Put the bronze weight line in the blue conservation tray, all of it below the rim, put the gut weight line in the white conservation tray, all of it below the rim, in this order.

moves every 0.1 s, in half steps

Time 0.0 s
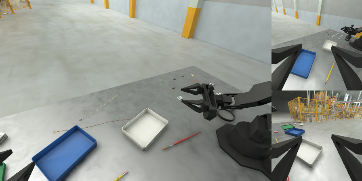C537 R550583354402508517517494598066 L449572283538523590592498462066

R496490502502500504500 L502486502504500498500
R494492502502498500500
R488494505500498496493
R476500509499494486500
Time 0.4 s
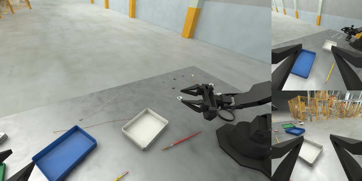C537 R550584354402511516516494599059 L449571283538523590592498462066

R461502516501492478494
R449506519500488468500
R443508523502486462493
R439510521502484460500
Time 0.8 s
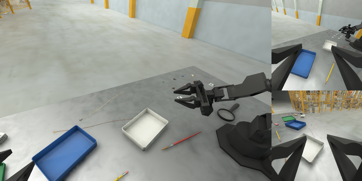C537 R543587356405529510509495600046 L448571283537523590593497462066

R439512521504484458494
R437514519504484458500
R435512519506482458494
R435512519506480458500
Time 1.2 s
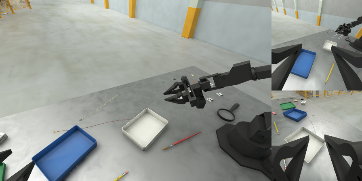C537 R534591359415552501500497600034 L448571283537523590593497462066

R435512521508480458494
R435512523508480458500
R435512521508480458495
R437510521506480458500
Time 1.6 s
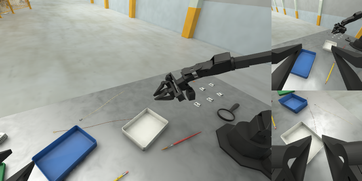C537 R526595361428569495492499600023 L448571283537523590593497462066

R441508521506480460500
R449504519504484466500
R461500516505488474500
R471494512503492486500
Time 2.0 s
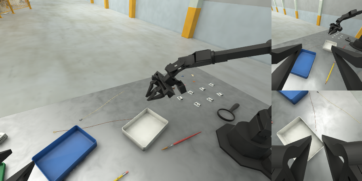C537 R519599364446583490484502599023 L448571283537523590593497462066

R480488507504494494497
hold
hold
hold
hold
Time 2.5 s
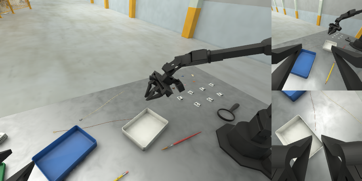C537 R518599365450586489482502598020 L448571283537523590593497462066

R480488499504500500500
R470496496506500492500
R455508490507498480500
R443518487510498469497
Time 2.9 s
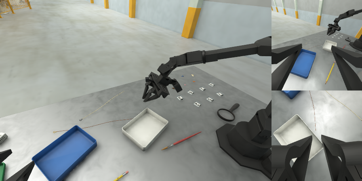C537 R515602364457590490483503598020 L448571283537523590593497462066

R435524485512498461500
R431526486516498459497
R431526486516498457500
R433528488516498457500
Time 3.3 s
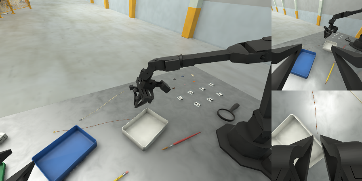C537 R506609362481598496483501599015 L448571283537523590593497462066

R441534489512498461500
R452540493510498467500
R464546496509500478500
R474546499507500486500
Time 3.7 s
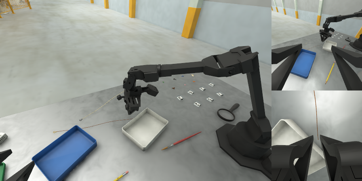C537 R500618360502600501483500599015 L448571283537523590593497462066

R482538501506500492500
R486526501
R486508501
R486494501502500504500
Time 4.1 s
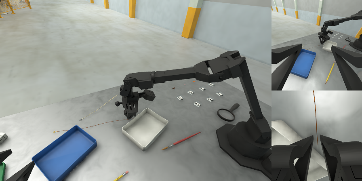C537 R500625361507600502483499599015 L448571283537523590593497462066

hold
hold
R486492499
R488500499
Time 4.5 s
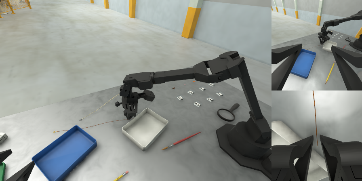C537 R500626361507600502483499599015 L448571283537523590593497462066

R488508499
R488508499
R492506496
hold
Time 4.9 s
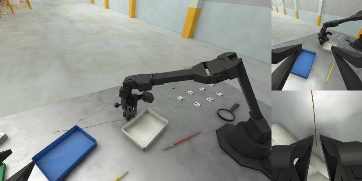C537 R499628361505600502483499599015 L448571283537523590593497462066

R496498496502498502485
hold
hold
hold
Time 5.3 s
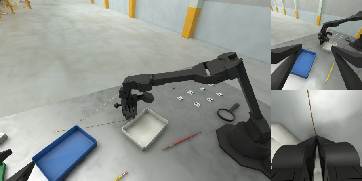C537 R499628361505600502482499598000 L448571283537523590593497462066

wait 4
R496492502
R496484502500500504500
R494472502
R494456504500502508500
R494434504503502512500
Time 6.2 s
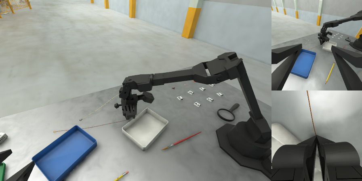C537 R499628360506600502482499598000 L448571283537523590593497462066

R490410509503504518500
R491386511505506524500
R493372512505508528500
R493362514508510532500
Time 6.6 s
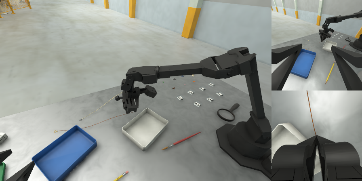C537 R498616361498600504485496599000 L448571283537523590593497462066

R495352514510512536500
R497340514510512538500
R499328514512514541500
R501322514512514545500
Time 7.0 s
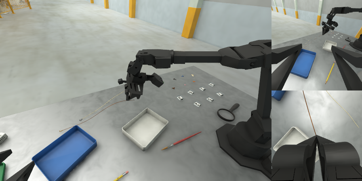C537 R498596362481598509492489599000 L448571283537523590593497462066

R501320512515514547500
R499326510515510547500
R496332506512504545500
R490342501512498543500
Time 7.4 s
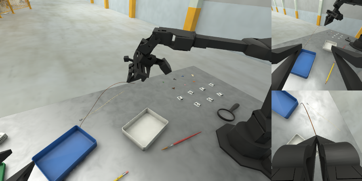C537 R497574363462591516500482598000 L448571283537523590593497462066

R484348497510494542500
R476354491510486540500
R471362486510480538500
R469376482508474534500
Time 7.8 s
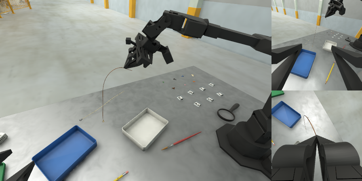C537 R493559362448584516495478597000 L448571283537523590593497462066

R469386478508470530500
R469402478505468526500
R469422480503466520500
R467446484503466514500
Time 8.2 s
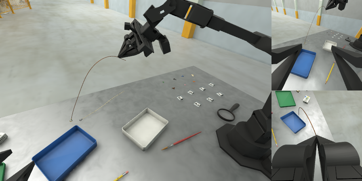C537 R488548358437578507479474594000 L448571283537523590593497462066

R467462488501468510500
R469470490500470508500
R473474489500474508500
R479478491500478508500
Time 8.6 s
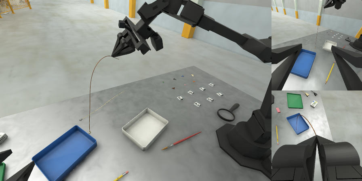C537 R484547356436577498465474590000 L448571283537523590593497462066

R484478493500482508500
R488478497500486506500
R492476498
R496474502500496506500
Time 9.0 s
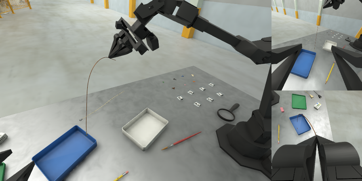C537 R481548355437577492458475587000 L448571283537523590593497462066

hold
hold
hold
hold
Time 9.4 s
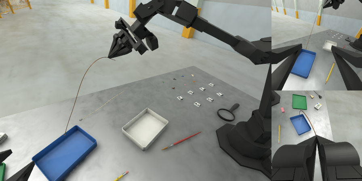C537 R481548354437577491457475587000 L448571283537523590593497462066

hold
hold
hold
hold
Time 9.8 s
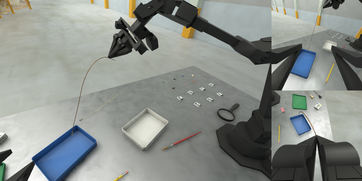C537 R481548354437577491457475587000 L448571283537523590593497462066

hold
hold
hold
hold
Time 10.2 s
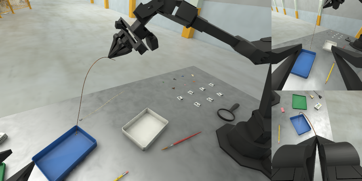C537 R481548354437577491457475587000 L448571283537523590593497462066

hold
hold
hold
hold
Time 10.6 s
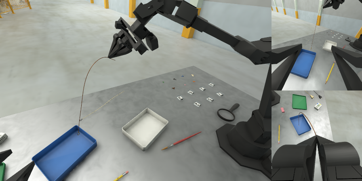C537 R481548354437577491457475587000 L448571283537523590593497462066

hold
hold
hold
hold
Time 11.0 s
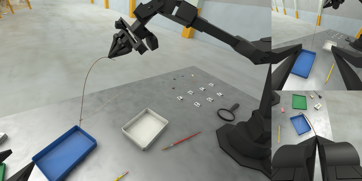C537 R481548354437577491457475587000 L448571283537523590593497462066

hold
R500480504
R500486506
R500500506
R502514508500500504500
